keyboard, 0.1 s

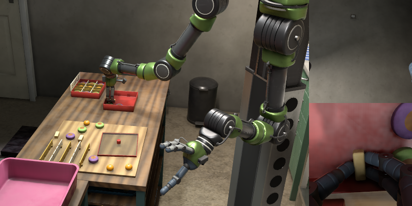R -203 998 2026, 0 100 0, -7 0 -100, 12, tips 0 -16 145, 12 13 147, -12 13 147. L 54 689 961, -74 0 -67, 0 100 0, 126, tips 0 75 145, 12 -74 147, -12 -74 147. Base. Camera 1023, 1 45 89, 100 -3 0

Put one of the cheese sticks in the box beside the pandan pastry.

R> x12 thumb 0 -1 0
